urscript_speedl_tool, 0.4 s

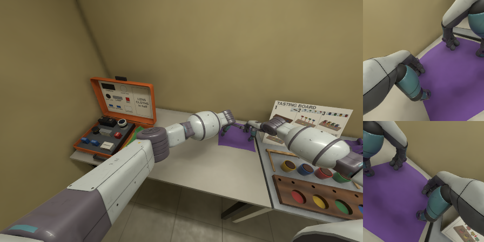R 491 704 562, 1 100 0, 5 -1 100, 60, tips 20 18 153, 30 99 155, 6 98 154. L 323 704 604, 0 100 0, -38 0 -92, 60, tips 21 -18 153, 30 -99 154, 6 -98 154. Base. Head -5 45. Camera 1524, 0 71 71, 100 0 0

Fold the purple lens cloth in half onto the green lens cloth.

speedl(in_tool([0.000, 0.000, -0.004, 0.00, 0.00, 0.00]), a=5) # right
rq_move(166) # right
set_thumb([-0.003, 0.017, 0.000]) # right
set_index([0.000, -0.010, 0.000]) # right
set_middle([0.000, -0.014, 0.001]) # right
speedl(in_tool([0.000, 0.000, 0.000, 0.00, 0.00, 0.00]), a=5) # left
rq_move(166) # left
set_thumb([-0.002, -0.015, 0.000]) # left
set_index([0.000, 0.011, 0.000]) # left
set_middle([0.000, 0.015, 0.000]) # left
set_base([0.000, 0.000, 0.000])
set_head([0.00, 0.00])
